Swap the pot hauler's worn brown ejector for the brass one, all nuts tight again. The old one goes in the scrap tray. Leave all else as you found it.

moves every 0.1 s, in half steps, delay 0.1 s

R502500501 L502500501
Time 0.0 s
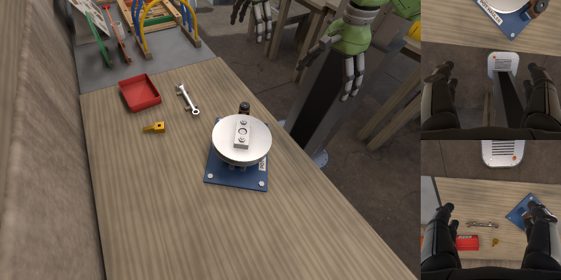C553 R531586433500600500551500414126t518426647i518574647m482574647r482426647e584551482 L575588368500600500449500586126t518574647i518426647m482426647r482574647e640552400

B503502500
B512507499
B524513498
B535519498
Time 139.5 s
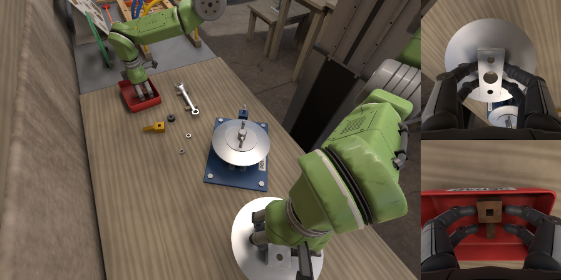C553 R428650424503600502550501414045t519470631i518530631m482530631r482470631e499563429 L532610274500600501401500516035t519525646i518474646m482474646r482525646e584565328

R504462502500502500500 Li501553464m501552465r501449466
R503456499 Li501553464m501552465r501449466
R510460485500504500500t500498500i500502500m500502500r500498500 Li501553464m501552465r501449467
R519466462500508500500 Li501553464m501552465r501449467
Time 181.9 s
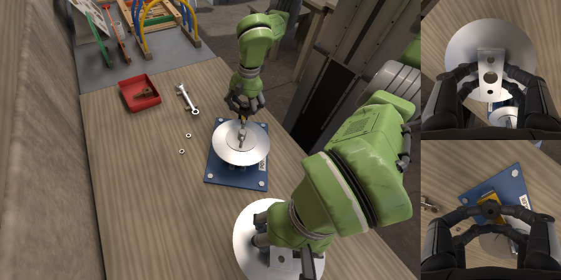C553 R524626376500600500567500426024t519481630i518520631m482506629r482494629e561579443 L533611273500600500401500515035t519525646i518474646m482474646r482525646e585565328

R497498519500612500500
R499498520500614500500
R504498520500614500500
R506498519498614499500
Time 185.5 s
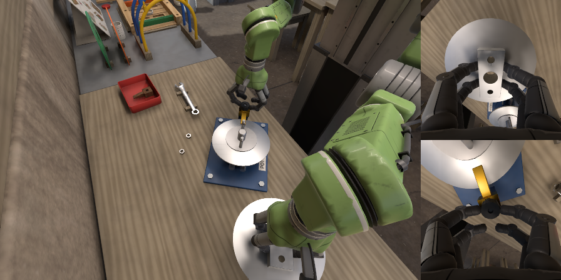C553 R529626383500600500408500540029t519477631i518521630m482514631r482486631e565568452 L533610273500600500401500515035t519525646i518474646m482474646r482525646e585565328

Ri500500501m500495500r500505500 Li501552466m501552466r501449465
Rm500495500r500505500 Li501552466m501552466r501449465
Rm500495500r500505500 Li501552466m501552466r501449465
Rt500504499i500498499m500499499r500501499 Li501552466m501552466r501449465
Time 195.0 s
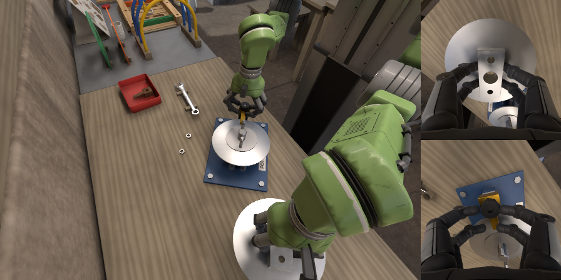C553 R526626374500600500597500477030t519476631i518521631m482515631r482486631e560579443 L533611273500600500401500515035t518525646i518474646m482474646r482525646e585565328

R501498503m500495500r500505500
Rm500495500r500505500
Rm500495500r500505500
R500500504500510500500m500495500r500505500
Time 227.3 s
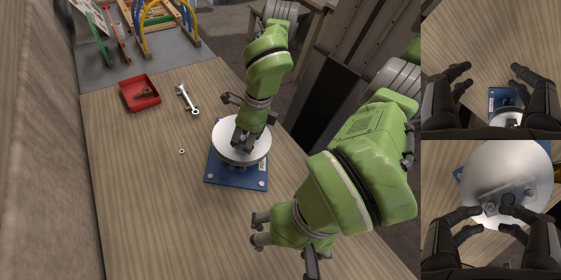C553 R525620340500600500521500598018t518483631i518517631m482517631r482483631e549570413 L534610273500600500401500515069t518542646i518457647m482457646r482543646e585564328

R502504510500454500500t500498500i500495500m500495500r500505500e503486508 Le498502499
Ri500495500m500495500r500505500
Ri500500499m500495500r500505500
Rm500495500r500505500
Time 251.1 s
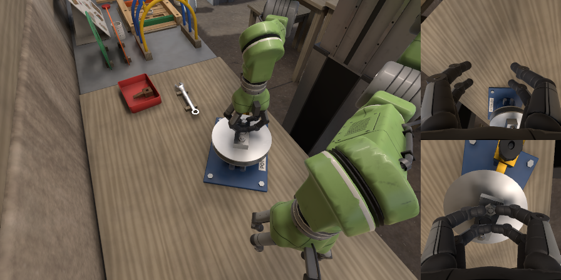C553 R523620353500600500599500486012t518486630i518514630m482506630r482494630e551574423 L534610273500600500401500515069t518542646i518457647m482457646r482543646e585566328

R483500507500610500500
R486500511500610500500
R487500513500608500500
R490500515500610500500
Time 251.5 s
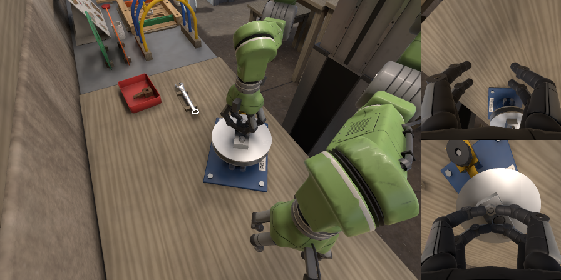C553 R520620354500600500566500425012t518486630i518514631m482506630r482494630e551576423 L534610273500600500401500515069t518542646i518457647m482457646r482543646e585566328

R493500519500610500500
R495500518500608500500
R499500520500610500500
R504500520500610500500
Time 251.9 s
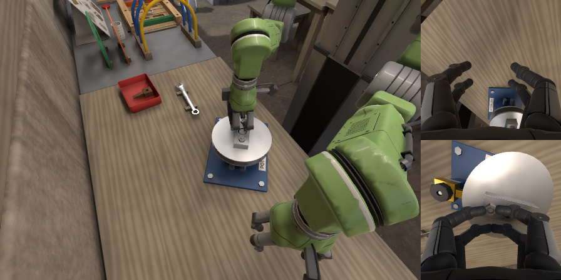C553 R519620358500600500481500402012t518486630i518514631m482506630r482494630e551579425 L534610273500600500401500515069t518542646i518457647m482457646r482543646e585566328

R506500519500610500500
R509500518500610500500t500503499i499495498m500496498r500504498
R512500515500610500500t500501500i500499500m500499500r500501500
R507496508500560500500t500499500i500501500m500501500r500499500
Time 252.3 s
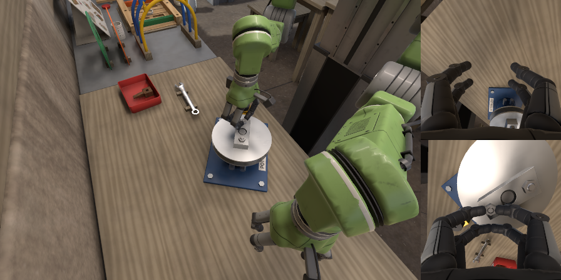C553 R521620361500600500421500438013t518486631i518515631m482506630r482494630e553581427 L534610273500600500401500515069t518542646i518457647m482457646r482543646e585566328

R496492500498470499500t500498500i500501500m500502500r500498500
R490488493498406499500t500498499i500502499m500502499r500498499
R492486489500386500500t500497499i500503499m500503499r500497499
R495488484500386500500t500493500i500507500m500512500r500488500
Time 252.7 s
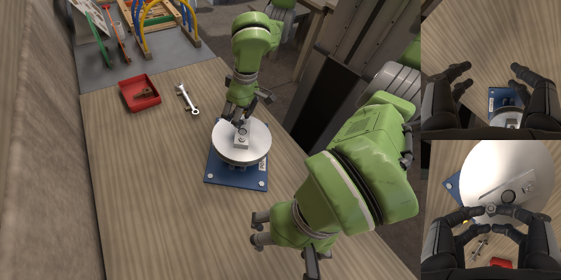C553 R520618359500600500459500409018t518483630i518517630m482509630r482491630e552579426 L534610273500600500401500515069t518542646i518457647m482457646r482543646e585566328

R499492484500386500500t500496500i500505500
R503496486499386502500i500502500m500509501r500491501
R504498487499386502500
R509500487500386500500i500499500
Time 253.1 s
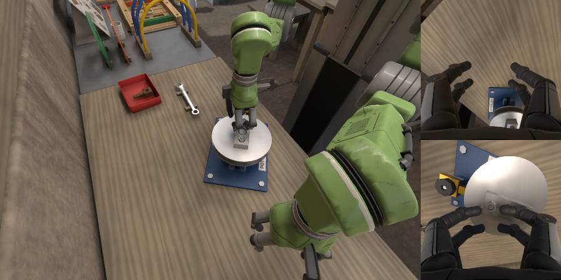C553 R520617355500600500549500413027t518479630i518521631m482520630r482480630e551576423 L534610273500600500401500515069t518542646i518457647m482457646r482543646e585566328

R513500488500386500500
R513498491498388499500
R516498495498388499500
R517500497499388502500
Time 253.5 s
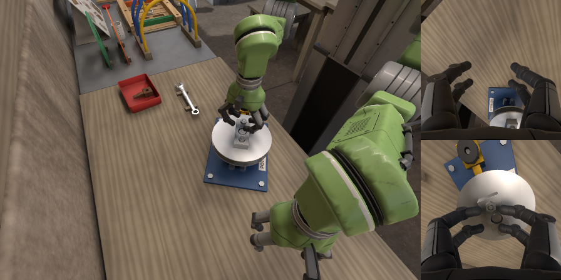C553 R523617353501600500598499478026t518479630i518521630m482520630r482480630e551574422 L534610273500600500401500515069t518542646i518457647m482457646r482543646e585566328

R520500501499386502500
R517498506500386500500
R518498509500386500500
R515498510498388499500
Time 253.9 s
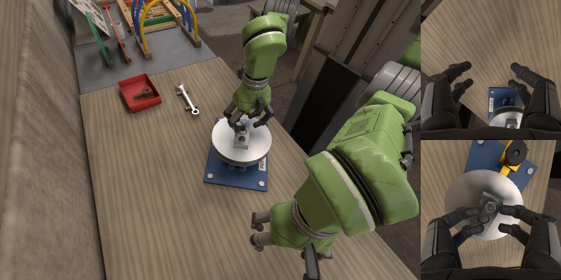C553 R526617354500600500581500558026t518479630i518520631m482520630r482480630e552571424 L534610273500600500401500515069t518542646i518457647m482457646r482543646e585566328

R512500515498388499500
R510500516500388500500
R506500519499386502500
R504498518498386499500
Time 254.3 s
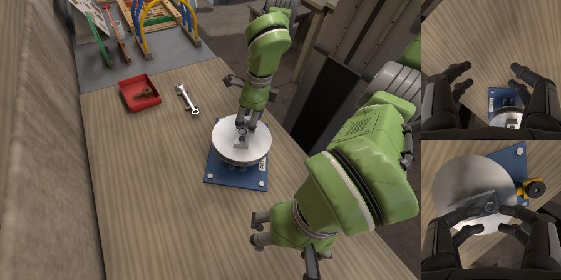C553 R528617356500600500522500598026t518479630i518520631m482520630r482480630e553569428 L534610273500600500401500515069t518542646i518457647m482457646r482543646e585566328

R501498521500386500500
R497502519499386502500
R494508517500386500500
R490512515500386500500t501505500i500495500m500495500r500505500
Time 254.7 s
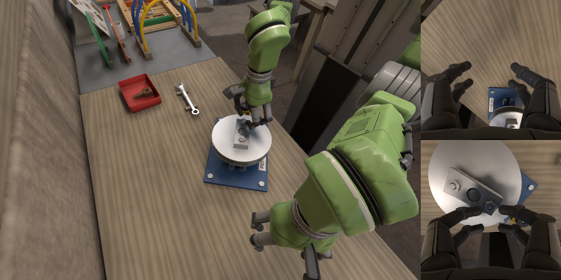C553 R527618360500600500442500581026t518479630i518520631m482520630r482480630e555566431 L534610273500600500401500515069t518542646i518457647m482457646r482543646e585566328

R487514513498384499500
R488510510498408499500i500495500m500495500r500505500
R494504504499454502500t500503500i500495500m500495500r500505500
Rt500498500i500495500m500495500r500505500
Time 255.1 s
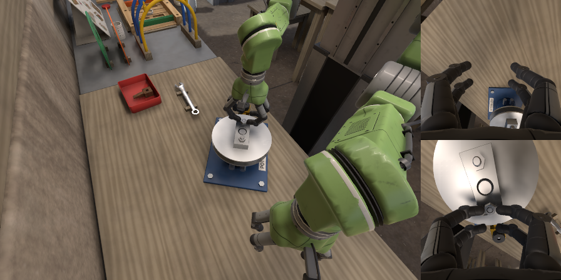C553 R525620362501600500405501531016t519484630i518515631m482515630r482486630e555564432 L534610273500600500401500515069t518542646i518457647m482457646r482543646e585566328

R501500503i500500499m500495500r500505500
Ri500501499m500495500r500505500
Ri500501500m500495500r500505500
Rm500495500r500505500
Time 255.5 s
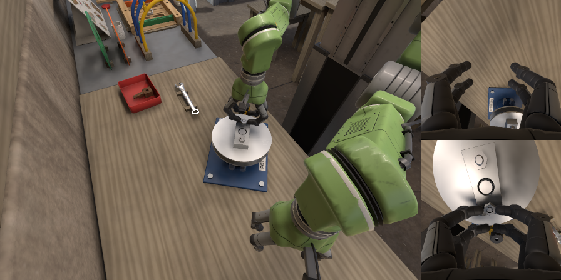C553 R525620362500600500405500531018t519481630i518515630m482508631r482492631e555564433 L534610273500600500401500515069t518542646i518457647m482457646r482543646e585566328

Rt500502500m500499500r500501500
Rt500505499i500495498m500497498r500503498
Rt500507498i500492496m500493496r500507496
Rt500507497i500490495m500491494r500509494
R504498500500526500500m500492495r500508495
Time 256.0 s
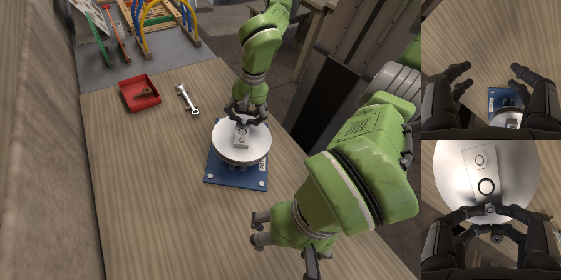C553 R525621362500600500405500531013t519485630i518514630m482506630r482494630e555564433 L534610273500600500401500515069t518542646i518457647m482457646r482543646e585566328

R511498496500570500500t500507498
R515498492500602500500i500491496m500492496r500508496
R513498488500612500500t500506497
R509500487500614500500
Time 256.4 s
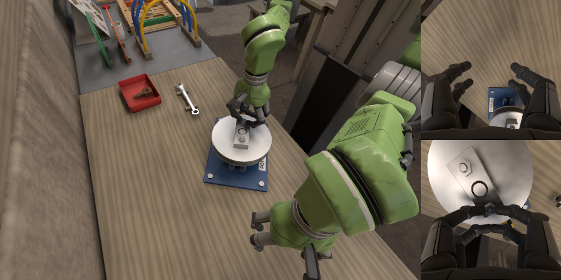C553 R527620360500600500443500582012t519486631i518514631m482506630r482494630e555567431 L534610273500600500401500515069t518542646i518457647m482457646r482543646e585566328

R505500485500614500500
R503498486500614500500
R498500486500614500500
R494500486500614500500
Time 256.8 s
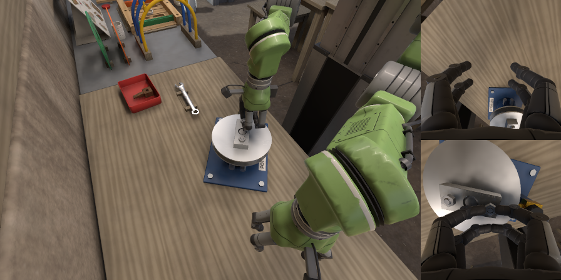C553 R528620357500600500513500599012t519485630i518513631m482506630r482494630e554570428 L534610273500600500401500515069t518542646i518457647m482457646r482543646e585566328

R491498487500614500500
R487498489500616500500
R486498493500614500500
R484500496500614500500
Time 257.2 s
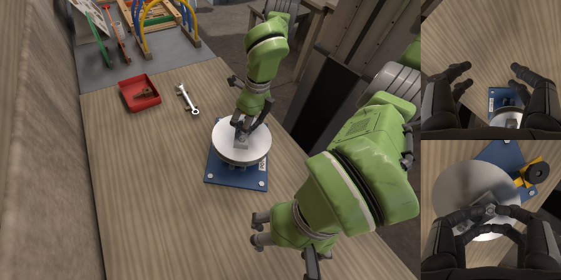C553 R526621354500600500583500556012t519486630i518514631m482506630r482494630e552573424 L534610273500600500401500515069t518542646i518457647m482457646r482543646e585566328

R482500500500614500500
R483500503500614500500
R483500507500614500500
R483498512500614500500
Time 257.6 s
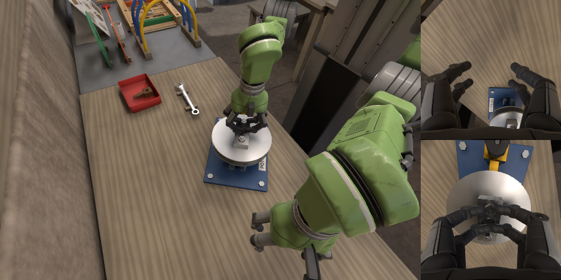C553 R522621353500600500594500465012t519486630i518514631m482506630r482494630e551575423 L534610273500600500401500515069t518542646i518457647m482457646r482543646e585566328

R487498513500614500500
R489500517500614500500
R491500518500614500500
R495500520500614500500
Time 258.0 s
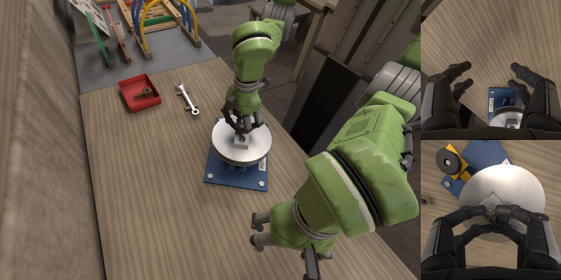C553 R520621355500600500546500411012t519486630i518514631m482506630r482494630e551577424 L534610273500600500401500515069t518542646i518457647m482457646r482543646e585566328

R498498521500614500500
R503500521500614500500
R506500519500614500500
R509500518501614498500t500503499i500495498m500496498r500504498
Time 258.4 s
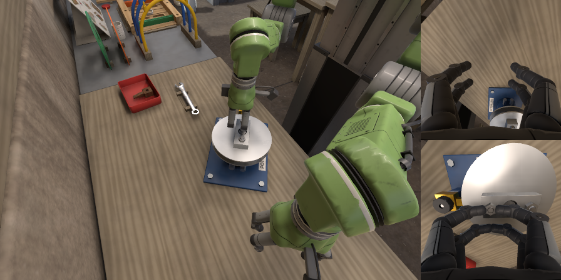C553 R520621359500600500464500407012t519486630i518514631m482506630r482494630e552580426 L534610273500600500401500515069t518542646i518457647m482457646r482543646e585566328

R512500517501614498500t500501500i500500501m500499500r500501500
R509496509500562500500t500499500i500501500m500501500r500499500
R498490499500472500500t500498500i500502500m500502500r500498500
R491486491500408500500t500498499i500502499m500502499r500498499
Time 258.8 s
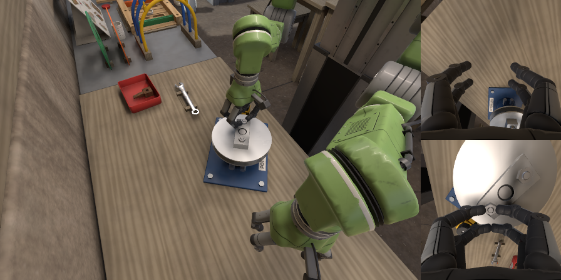C553 R521620361500600500425500433016t519484630i518516632m482507631r482493631e552580427 L534610273500600500401500515069t518542646i518457647m482457646r482543646e585566328

R490486488500388500500t500497499i500502499m500503499r500497499
R494488486499386502500t500493500i500507500m500512500r500488500
R498494486499386502500t500496501i500504500
R504498484500386500500i500502500r500491501
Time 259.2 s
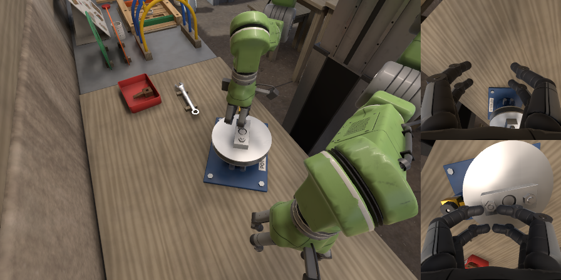C553 R519618358500600500488500401025t519479630i518520631m482514630r482486630e551578424 L534610273500600500401500515069t518542646i518457647m482457646r482543646e585566328

R507498486500386500500
R509498487498386499500m500502500
R513500488498386499500
R513500491499386502500
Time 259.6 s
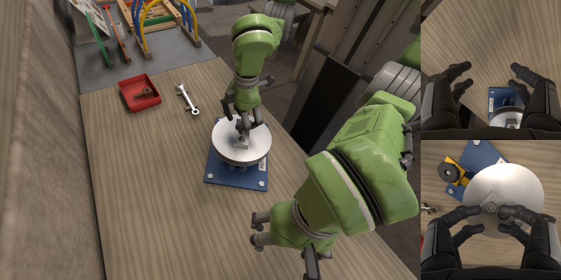C553 R520618354501600500566499425026t519479631i518521631m482520630r482480631e550575422 L534610273500600500401500515069t518542646i518457647m482457646r482543646e585566328

R516498495499386502500
R519498498500388500500
R517498502498388499500
R517500506498388499500
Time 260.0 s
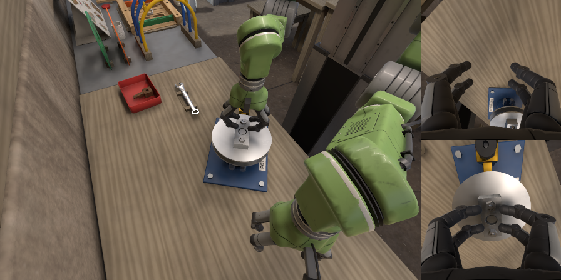C553 R524618353500600500600500510026t519479631i518521631m482521630r482480631e551573423 L534610273500600500401500515069t518542646i518457647m482457646r482543646e585566328

R518500509500386500500
R514498512499386502500
R513498513497388501500
R510500516500388500500
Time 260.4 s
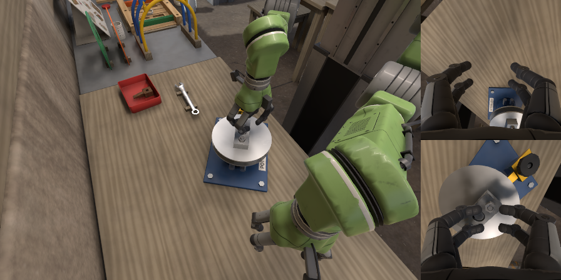C553 R527618354500600500567500574026t519479631i518521631m482521630r482480631e553570426 L534610273500600500401500515069t518542646i518457647m482457646r482543646e585566328

R506500519500386500500
R504498520500386500500
R502498519500388500500
R495502518498386499500
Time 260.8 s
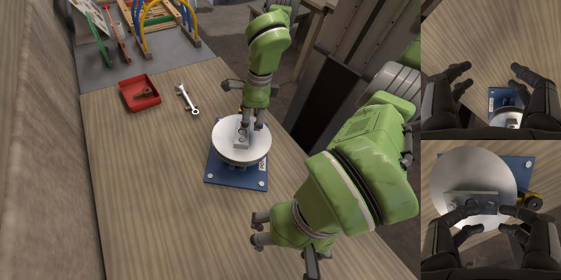C553 R528618358500600500480500598026t519479631i518521631m482521630r482480631e554567430 L534610273500600500401500515069t518542646i518457647m482457646r482543646e585566328

R494508517498386499500
R490512515499386502500t499506500i500494500m500495500r500505500
R487514513499384502500
R488510510500408500500t500505500i500494500r500505500
